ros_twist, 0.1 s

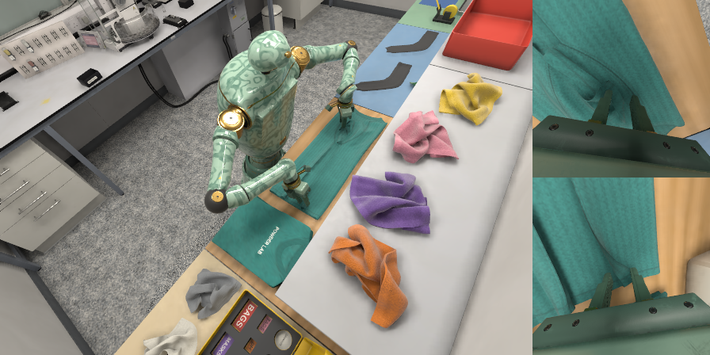R 433 -244 30, 37 0 -93, 93 0 37, 32. L 359 259 35, 3 0 -100, -64 76 -2, 32. Base. Camera 733 -710 1054, -41 39 -82, 80 59 -12

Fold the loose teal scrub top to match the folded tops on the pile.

right_twist: {linear: {x: -0.069, y: -0.009, z: 0.039}, angular: {x: -0.04, y: 0.50, z: 0.13}}
right_gripper: {position: 0.032}
left_twist: {linear: {x: -0.014, y: 0.002, z: 0.052}, angular: {x: -0.01, y: 0.04, z: 0.09}}
left_gripper: {position: 0.032}
cmd_vel: {linear: {x: 0.000, y: 0.000}, angular: {z: 0.00}}
